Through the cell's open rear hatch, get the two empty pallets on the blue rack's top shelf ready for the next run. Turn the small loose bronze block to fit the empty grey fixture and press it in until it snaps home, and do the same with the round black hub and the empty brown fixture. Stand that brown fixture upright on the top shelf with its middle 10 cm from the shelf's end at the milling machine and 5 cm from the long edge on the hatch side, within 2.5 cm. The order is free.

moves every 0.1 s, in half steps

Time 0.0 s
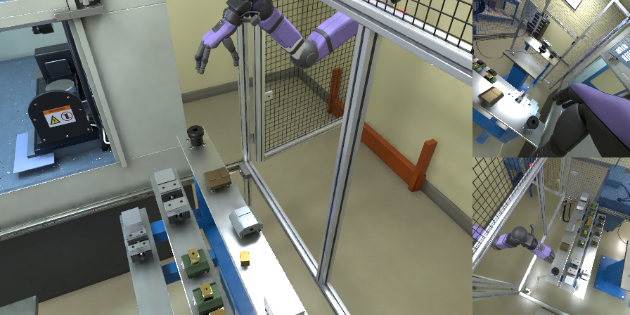C541 R478638512500600500407500463093t515490622i521603619m504605623r487605619l472601598e549649551

hold
Rm500499500
Ri498500500m500485501r500493502l500498501
Ri496500500m500461494r500464501l501481507
Ri495500500m501443477r501442485l504457503
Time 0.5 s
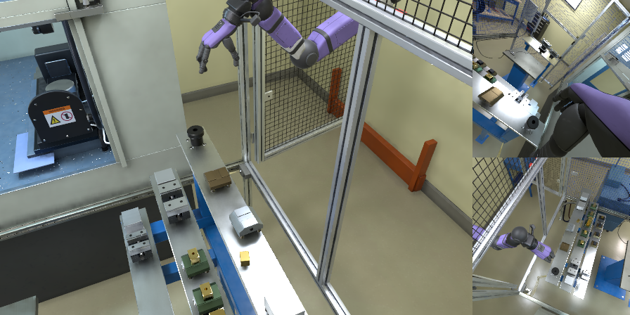C541 R478638512500600500407500463085t515490622i518603619m504577621r487582623l472590604e549649551

Rm502450466r503440464l509440482
Rm502471471r504463462l509453467
Rr503485473l507475471
Rm501497494r501498490l502495487
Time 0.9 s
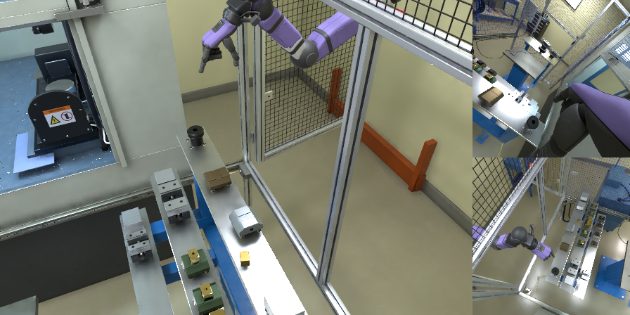C541 R478638512500600500407500463065t515490622i516603619m506537589r491532582l481533575e549649551

Rt500501500i500499500r500499494l502498494
R499512504501498504500t500509500i499492502
R494532511502492510500t500506501i500495501m500500499r500498497l501499497
R492554523504488516500t500521502i500481504m500499496r500499496l501499497
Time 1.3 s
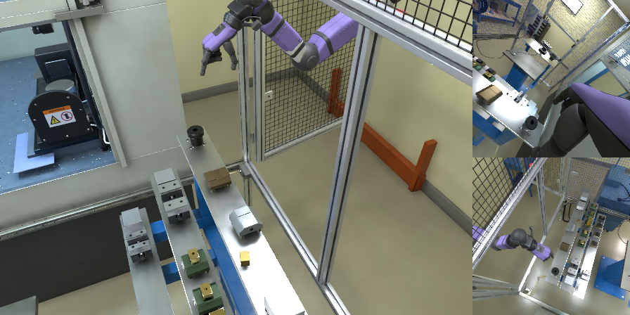C541 R477643513495600501409496459055t515497623i516597620m507536587r491531578l482532570e550653553

R490570533506486520500t500504500i500498501m499500500r500500499l501500500
R493580538507482524500t500500499i500502500m500500501
R495584545509482528500t500500499i500497500m500500501r500500501
R498582551510482530500t500498499i500501500m500500501
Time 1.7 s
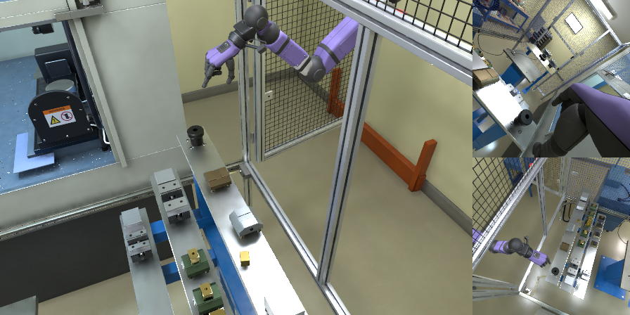C541 R474659522476597505417482448045t515503623i516591622m506536587r491532578l482532570e559670561

R499578555513484530500i500501500
R501576557513486530500
R502574561514486528500t500499500
R508576564516484530500
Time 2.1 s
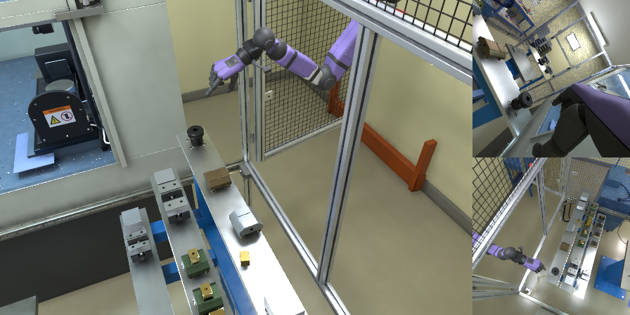C541 R474675535455589511428472436049t515501622i516594621m506536587r491532578l482532570e573685572

R509574565516486530500
R512578568516486527500
R513578566514486525500
R516582566512486522500
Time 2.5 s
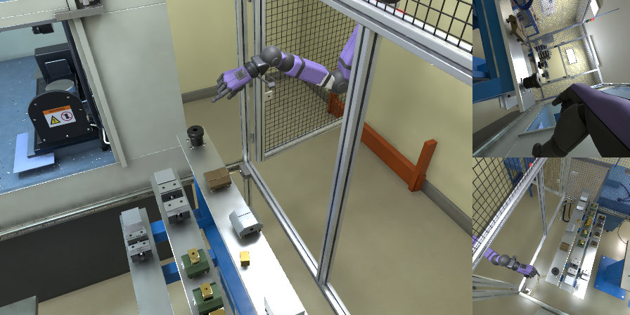C541 R476691550437576515442467426049t515501622i516594621m506536587r491532578l482532570e591696583

R519584561510488521500
R519578552506490517500
R519568541503490511500
R513550530500492508500
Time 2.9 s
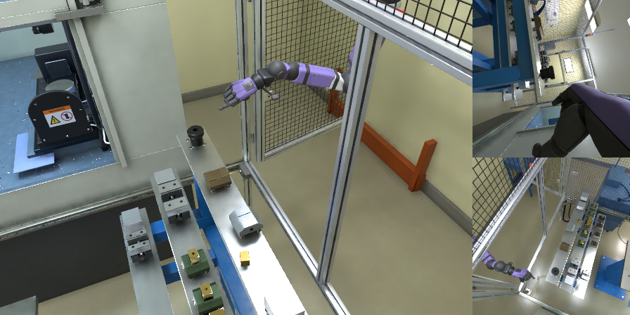C541 R480707560428568512452464420049t515501622i516594621m506536587r491532578l482532570e604700588

R510536518
R507522510499498501500
R501508504
hold
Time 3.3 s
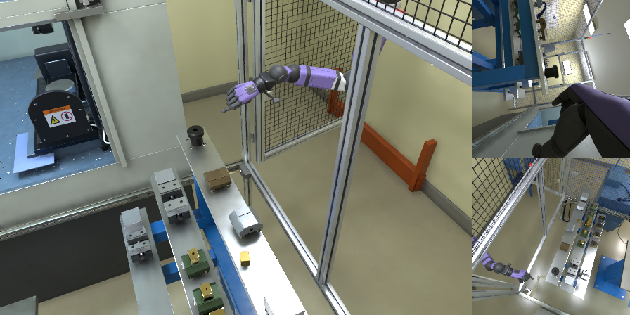C541 R481711562427567511454462420049t515501622i516594621m506536587r491532578l482532570e608701589

hold
R497498497
R488490483501502496500
R477478466504506490500
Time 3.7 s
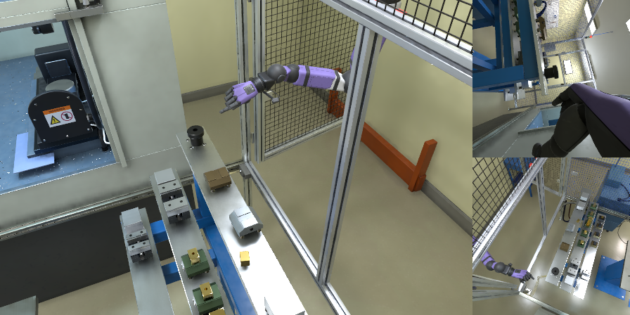C541 R479709560428569512452464420049t515501622i516594621m506536587r491532578l482532570e606700589

R465464447505510483500
R457456433505512480500
R451450424507512479500
R452450420507512476500
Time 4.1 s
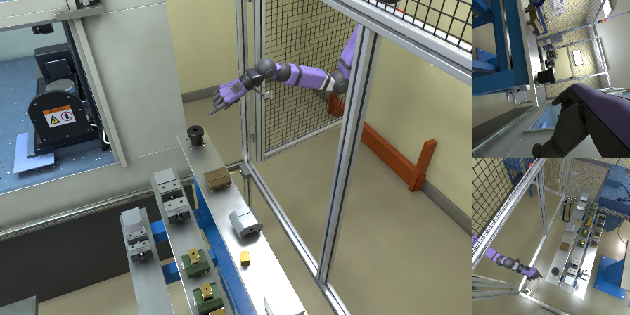C541 R470700546441578521441476423049t515501622i516594621m506536587r491532578l482532570e591696582

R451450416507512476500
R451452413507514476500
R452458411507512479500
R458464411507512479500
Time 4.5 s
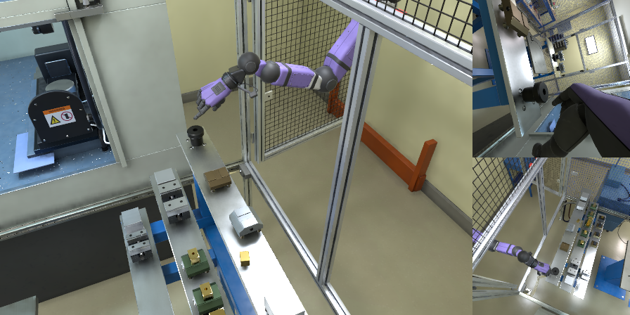C541 R461691527457586529431490428049t515501622i516594621m506536587r491532578l482532570e572682564

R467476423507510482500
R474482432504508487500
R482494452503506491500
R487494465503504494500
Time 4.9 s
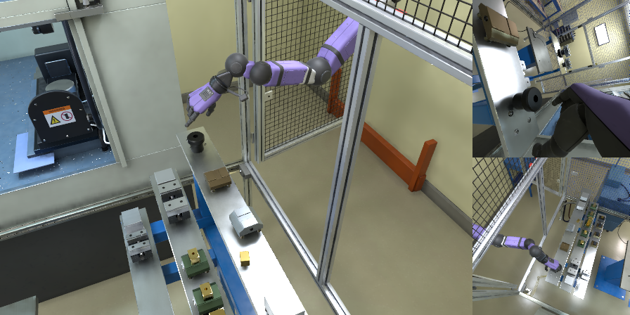C541 R456688514467588534427499432049t515501622i516594621m506536587r491532578l482532570e561666549

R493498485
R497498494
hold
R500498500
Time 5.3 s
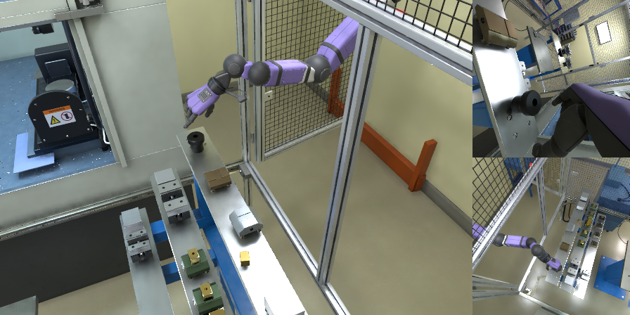C541 R455688513468588534427500432049t515501622i516594621m506536587r491532578l482532570e560662547

R499500499
R496506487
R491512472
R488524458
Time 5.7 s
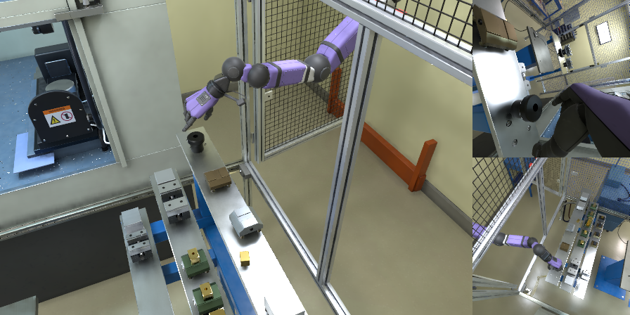C541 R455689510468588534427500432049t515501622i516594621m506536587r491532578l482532570e560661546

R487534453
R493540468
R498540487
R500532500
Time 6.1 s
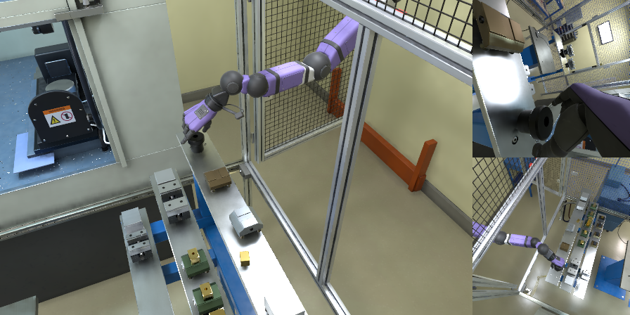C541 R453698503468588535427500432049t515501622i516594621m506536587r491532578l482532570e559658544

R499520501
R500510500
hold
hold
Rt500504500i500496501
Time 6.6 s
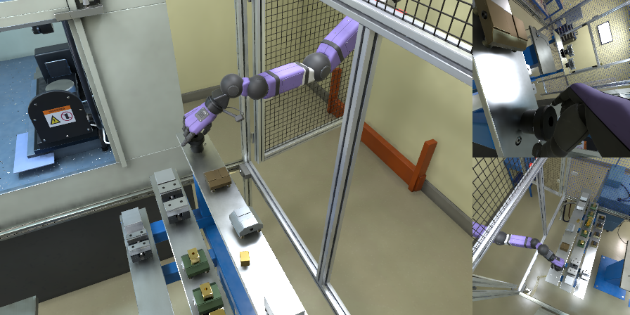C541 R453700503468588534427500432049t515501622i516594621m506536587r491532578l482532570e559659544

Rt500512500i499488502
hold
Rt500509500i500488501
Rt500497500i500498500
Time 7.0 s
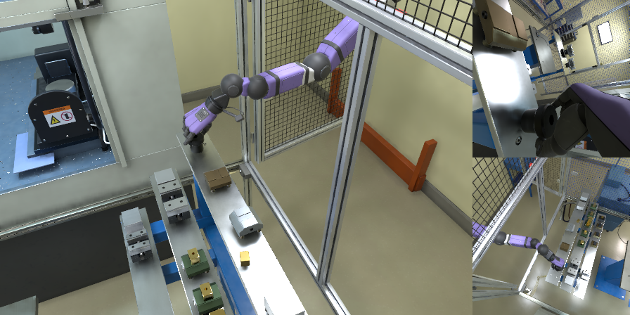C541 R453700503468588534427500432034t515510622i515582623m506536587r491532578l482532570e559659544

Rt501504500i501493500m500499497r500499497l501500498
Rt501515499i501485500m500498496r500499496l501499497
Rt502521497i502480498m500498496r500499496l502499496
Rm500498496r500499496l502499496
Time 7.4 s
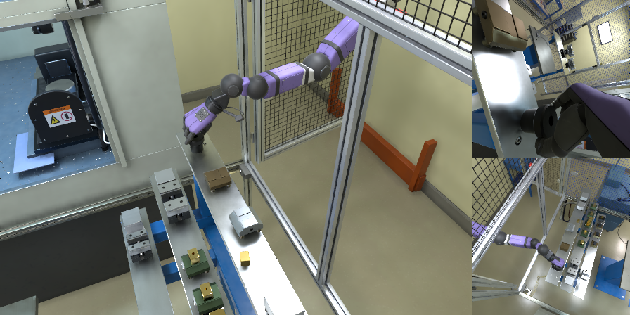C541 R453700503468588534427500432031t515510623i515578623m506534584r491531575l482531567e559659544

Rt502523496i502478497m501498496r500499496l502500496
Rm501499496r500499496l501499496
Rm500499496r500499496l501499496
Rm500499496r500499496l501500496
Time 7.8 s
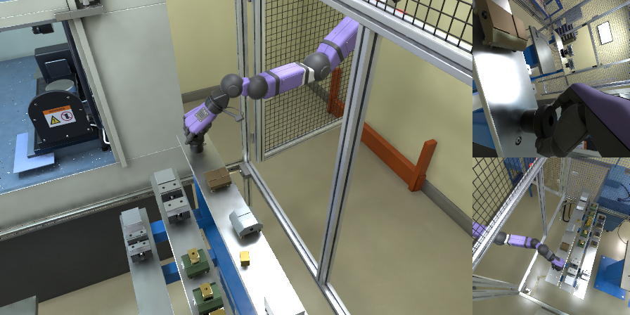C541 R453700503468588534427500432030t515510623i515578623m507533579r492529571l483530562e559659544

R500496500m500499496r500499496
R500480500m500499496r500499496
R500458497500498500500m500499496r500500496l500501498
R505438486500492500500
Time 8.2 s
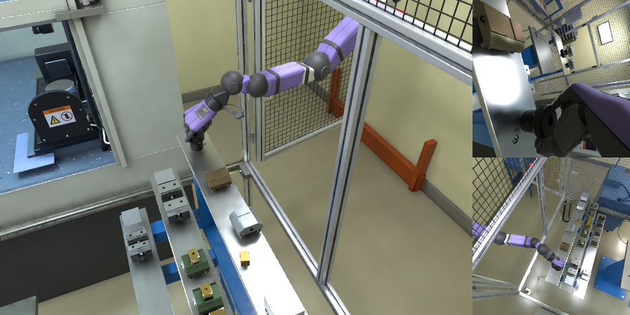C541 R453696503468588534427500432030t516510623i515578623m507531574r492528567l484530558e559658544

R512432473500486500500m500500498r500500496
R522450457500478500500
R526470447500470500500m500501498r500500497
R530490443500466500500
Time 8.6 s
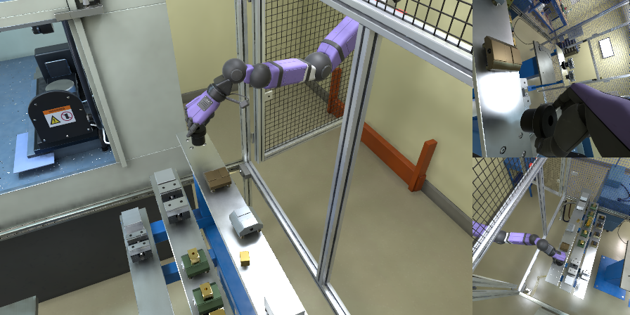C541 R456686496464588530436500423029t516510623i515578623m507531572r492528565l483531557e560658543

R529492442500466500500
R529496442499466499500
R529498442497466500500
R529500442497466500500
